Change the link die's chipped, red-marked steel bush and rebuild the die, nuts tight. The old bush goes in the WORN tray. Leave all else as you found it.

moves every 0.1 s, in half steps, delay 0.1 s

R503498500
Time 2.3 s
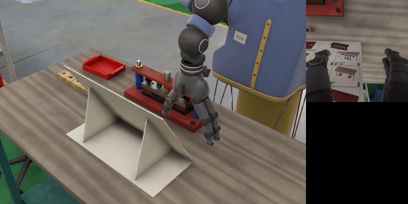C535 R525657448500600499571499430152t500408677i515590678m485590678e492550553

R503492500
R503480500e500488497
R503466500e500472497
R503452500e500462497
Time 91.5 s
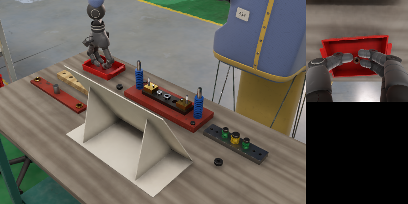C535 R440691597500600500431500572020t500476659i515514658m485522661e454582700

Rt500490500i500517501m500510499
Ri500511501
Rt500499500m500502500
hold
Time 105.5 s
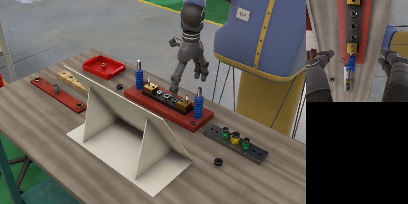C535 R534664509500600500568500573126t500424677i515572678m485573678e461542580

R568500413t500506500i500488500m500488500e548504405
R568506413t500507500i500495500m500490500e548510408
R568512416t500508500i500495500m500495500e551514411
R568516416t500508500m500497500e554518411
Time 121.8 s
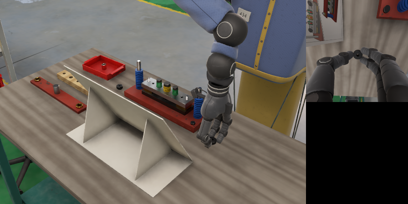C535 R542674457500600499568500573018t500478676i515520678m485519678e485547542

R460440583e451460581
R463446586e456466582
R464450587t500506498e457468583
R463454592i500495498
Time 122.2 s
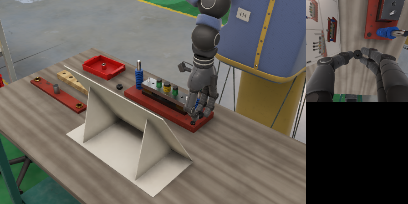C535 R534662475500600499568501573018t500479677i515520678m485519678e475538560

R466458594
R472466597
R480476597e467486584
R494494585e474492566
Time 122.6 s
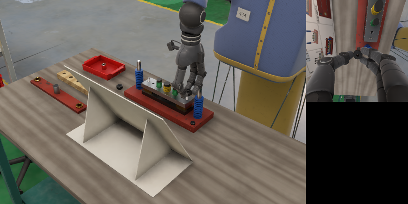C535 R527655494500600499568501573018t500479676i515519678m485519678e468535576

R508510568
R518520542
R520522522
R516514509
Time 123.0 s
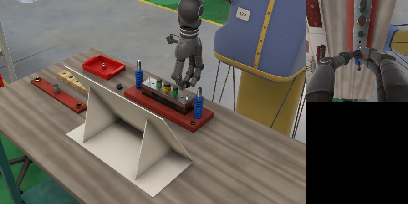C535 R529659507500600500568500573018t500479676i515519678m485519678e463535585

hold
hold
hold
R503514500
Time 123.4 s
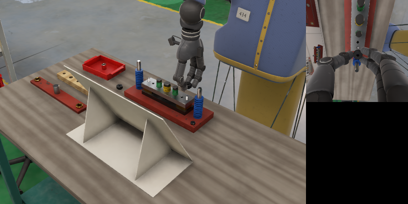C535 R530659507500600500568500573018t500479676i515519678m485519678e463535585

R501530501
R501534501
R501526501
R503520500
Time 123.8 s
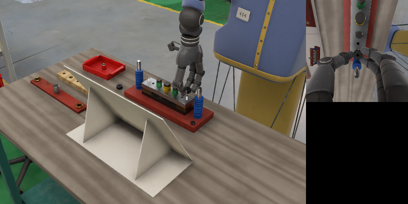C535 R529666507500600500568500573018t500479676i515519678m485519678e462539582

R503512500e497508497
R503506500e500502500
R504502498
R503500500
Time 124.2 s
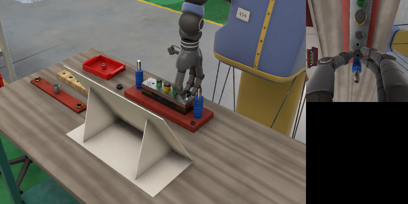C535 R529669507500600500568500573018t500479676i515519678m485519678e462540581

R503498503
R501498501
R500500500
R501502499
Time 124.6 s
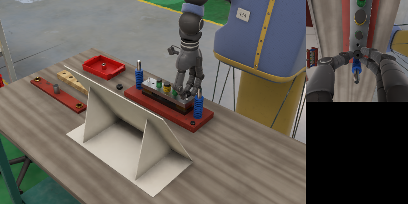C535 R529669507500600500568500573018t500479676i515519678m485519678e461541581

R504506498
R506508500
R504506501
R503504500
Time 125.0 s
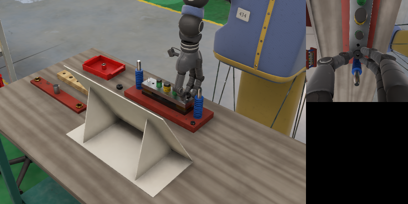C535 R529671507500600500568500573018t500479676i515519678m485519678e461542580

R503502500
R503500500
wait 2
Rt500504499i500497499
Rt500501500i500499500m500499500
Rt500499500i500501500m500501500
Rt500498500i500502500m500502500
Rt500497500i500503500m500504500
Rt500496500i500505500m500505500
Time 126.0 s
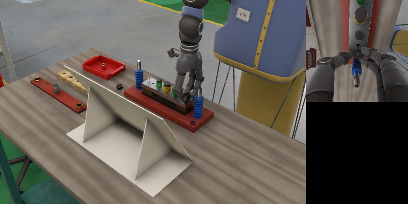C535 R529671507500600500568500573020t500478677i515521678m485519678e461542580

Rt500495500i500506500m500506500
Ri500504500
hold
hold
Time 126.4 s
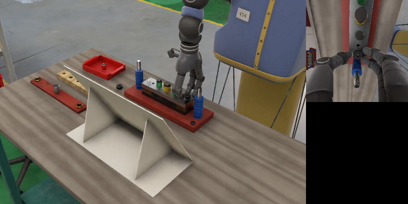C535 R529671507500600500568500573031t500473677i515526678m485525678e461542580

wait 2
R500496500
R483496503
R468498502
R488498486
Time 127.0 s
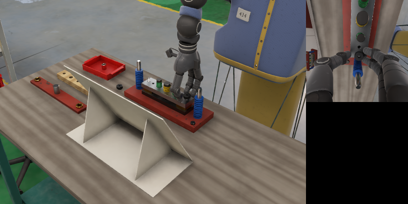C535 R527671508500600500568500573033t500472677i515527678m485529678e460543581

R520498470
R550500484m500490498e523494458
R563498512m500492499
R539498529499500501500i500495499m500498500
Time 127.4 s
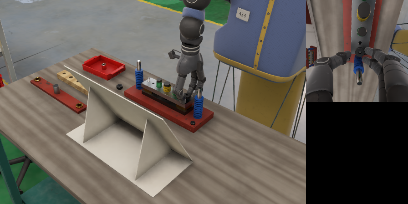C535 R533671506500600500568500573033t500472677i515528678m485526678e463542576

R505496532i500498500m500501500
R487498532
R483500533t500506498
R484500534t500511498
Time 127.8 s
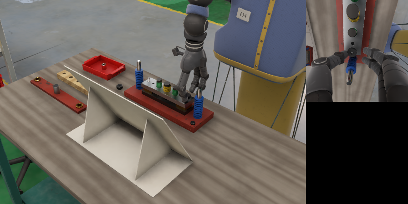C535 R532671511500600499568501574042t500462678i515526678m485526678e461542581

R484500526t500515497
R473500491t500516497e492506514
R466498454t500514497e500506494
R490498441t500505499e509506470
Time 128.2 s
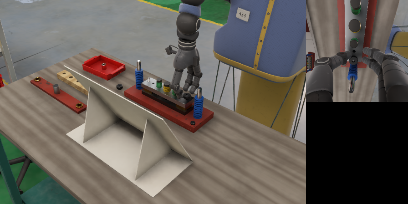C535 R527671512500600500568500573029t500475676i515526678m485527678e459542585

R524500451t500497501e518504454
R550500484t500494501m500492499
R560498515m500494499
R535498530i500495499m500498500
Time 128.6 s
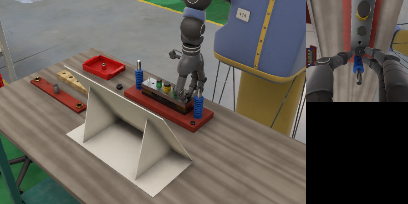C535 R532671505500600501568500573031t500474676i515529679m485527678e462542577

R504498531
R487498532i500499500
R481500535
R483500536t500510498e484502534
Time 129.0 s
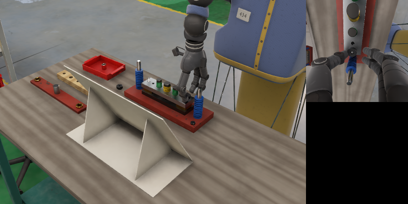C535 R532671511500600499568501574042t500462678i515526678m485526678e460543581

R484500526t500514498i500501500
R473498491t500515497
R466498454t500513497
R488498442t500505499
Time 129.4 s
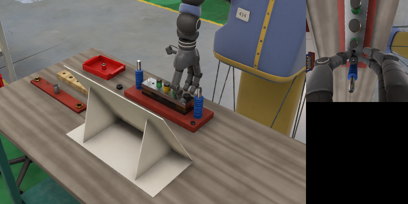C535 R526671510500600500568500573028t500476676i515527678m485527678e459543584

R524500451t500497501e521500454
R550500482t500495501e523494458
R561498514t500495501i500496499m500494498e513494477
R536498531i500494499m500498500
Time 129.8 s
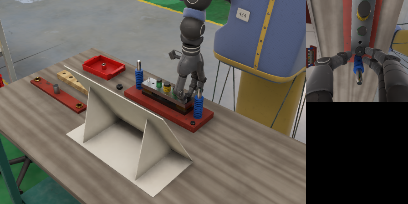C535 R534672506500600500568500573032t500473676i515528678m485526678e463542576

R505496532i500498500m500499500
R487498532m500501500
R481500535t500506499
R481500535t500511498
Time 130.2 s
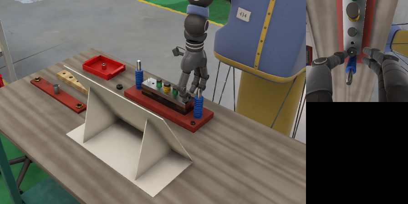C535 R533671510500600499568501574042t500462678i515526678m485526678e462542579

R482500527t500514497
R473498491t500516497
R466498454t500513497e498506496
R490500441t500505499
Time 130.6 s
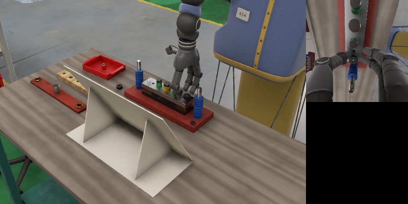C535 R527671512500600500568500573029t500475676i515526678m485527678e458543585

R524500451t500497501m500499500
R550500484t500495501m500492499
R561498514t500495501m500494499
R543498518i500495499m500498500
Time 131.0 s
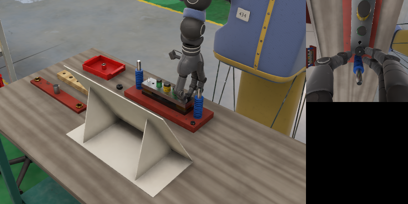C535 R534672506500600500568500573031t500473676i515528679m485527678e463543575

hold
Rm500501500
R501498501
R503498503
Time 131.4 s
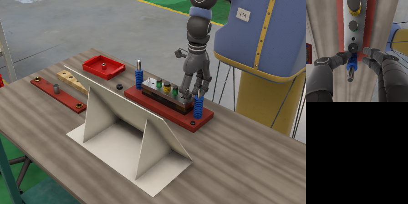C535 R535672507500600500568500573032t500472676i515526678m485526678e463543575

R498498511e495496514
R491498522
R485498530
R481498535t500505499
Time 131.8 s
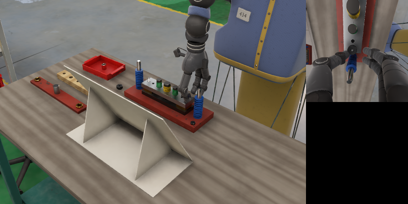C535 R534671509500600499567500574039t500465678i515526678m485527678e462542577

R481500535t500510498
R481500526t500514497
R473498491t500516497
R466498454t500513497e497508494
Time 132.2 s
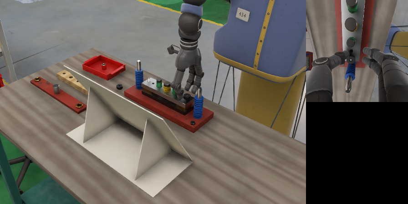C535 R529672514500600500568500573035t500469677i515526678m485527678e459543584

R490500441t500504499e512504470
R524500451t500497501m500499500e520502456
R550500484t500495502m500491499e519500460
R560498515t500495501m500493499e513496477
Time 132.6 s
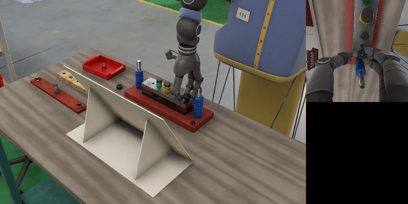C535 R530672505500600501568499574033t500475676i515531679m485528678e462543577

R538498530i500494498m500498499
R505496532i500499500
R487498532m500501500
R481500535t500506499
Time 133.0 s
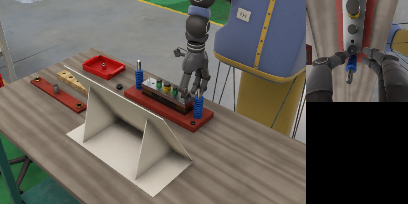C535 R534671509500600499568501574039t500465678i515526678m485526677e462542577

R483500533t500511498
R484498526t500514497
R471498492t500516497
R465498456t500514497e497506497
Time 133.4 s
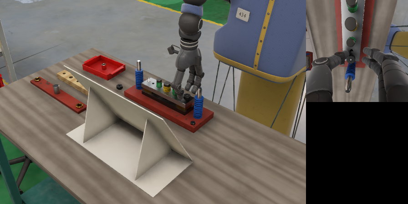C535 R528671513500600499568500573032t500472676i515527678m485526678e458544585

R488500440t500505499
R524500451t500497501
R550500484t500494502m500491499
R561498514t500495501m500493499
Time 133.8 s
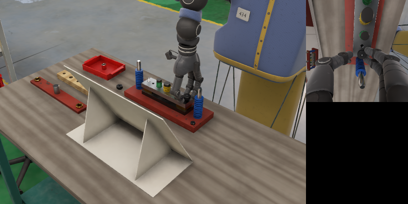C535 R529672505500600501568499574033t500476676i515533680m485529678e461544579

R538498530i500494498m500498500
R505496532i500498499
R487496532m500501500e484500534
R480500533e483500536
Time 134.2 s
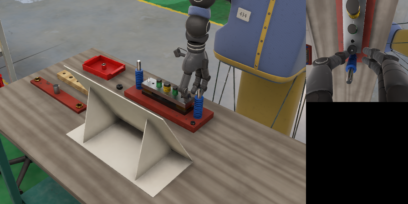C535 R534672510500600499568501574040t500463678i515526678m485526678e461543579

R481500535t500510498i500501500
R482500527t500514497
R471498492t500516497
R466498454t500513497
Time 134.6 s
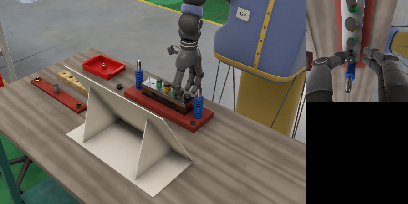C535 R529672514500600500568500573035t500469677i515527678m485526678e459543584

R490498441t500505499
R524500451t500497501e520500456
R552500483t500495501m500491498e523494461
R561498514t500495501i500496500m500493499e515494478
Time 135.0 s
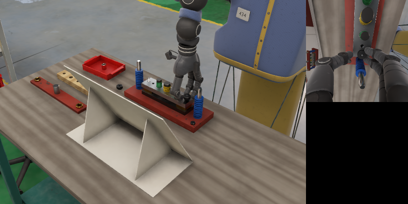C535 R530672505500600501568499573032t500475676i515531679m485528678e462544577

R538498530i500494500m500498500
R502496532i500498500
R485498533m500501500
R483500533t500505499
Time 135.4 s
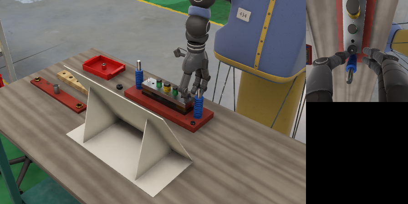C535 R534672509500600499568501574038t500465678i515526678m485526678e462543577

R491500524t500510498
Rt500514497
Rt500516497
Rt500518496
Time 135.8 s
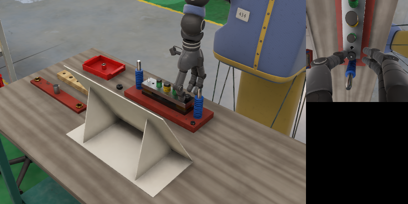C535 R531672512500600499568501573042t500462678i515526678m485526678e460543582

R506500508t500520496
R499500516t500522495
R491498519t500523494
R474498492t500523494
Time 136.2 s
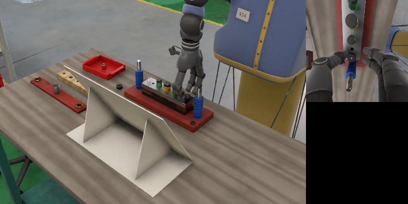C535 R529672514500600500568501573034t500469677i515526678m485526678e459544584

R469498457t500519494e497508497
R491498442t500509497e510504471
R524500448t500495502e518502454
R549500483t500487504m500492499e517500461
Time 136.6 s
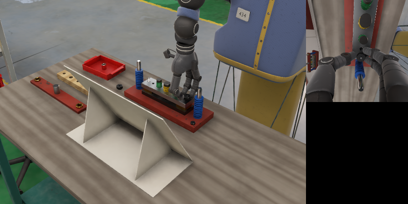C535 R527672506500600501568499573021t500487672i515527678m485533679e459544581

R560498515t500486504m500494499e512498478
R536498531i500494499m500498500
R505498532i500498500
R487498532m500501500
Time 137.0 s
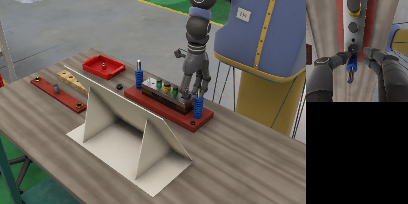C535 R535672508500600500568501573034t500470677i515526678m485526678e463543576

R480500533
R481500535t500510498i500501500
R482500527t500514497
R471498492t500516497
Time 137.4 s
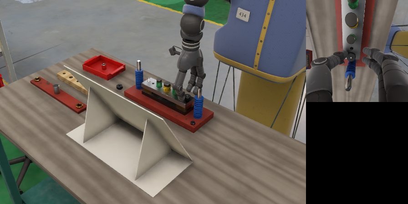C535 R530672514500600499568501573039t500465678i515527678m485527678e458544584

R465498456t500514497e498506496
R488498440t500505499
R524498451t500497501
R552500483t500495501m500491498
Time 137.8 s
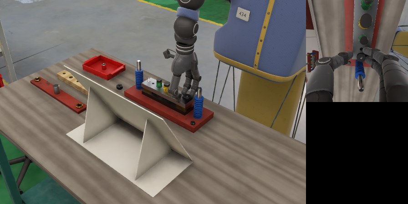C535 R527672505500600501568499574032t500477676i515530679m485532679e460544578

R561498514i500496499m500492498
R538498530i500495499m500497500
R505498532t500499500m500500501e491498524
R487498532i500499500m500501501
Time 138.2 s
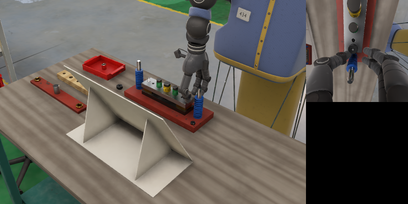C535 R535672508500600499568501574036t500468677i515527678m485526678e462543577

R478498535m500501500
R476500537t500509499
R477500530t500514498
R470498494t500516497
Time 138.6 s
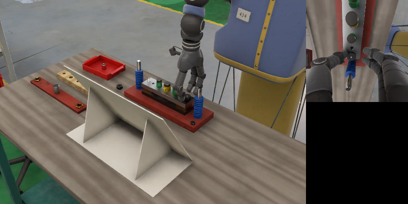C535 R530672513500600499568500574041t500463678i515526678m485526678e459544582

R463498457501498501500t500514497e497508494
R483500448501484501500t500504499e508502477
R513500463500470500500t500497501e513498471
R525498488500462500500t500495501m500491498e511496483
